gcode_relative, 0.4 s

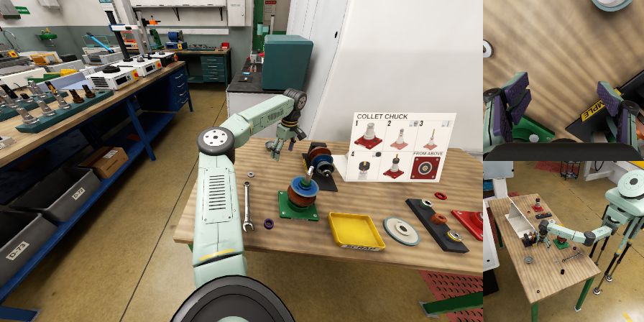R 802 -271 90, -1 0 -100, 49 -87 0, 95. Base. Head -7 41. Camera 239 -10 556, 75 -9 -66, -12 -99 0

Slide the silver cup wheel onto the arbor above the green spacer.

M100 (base) 54.0 1.6 0.0
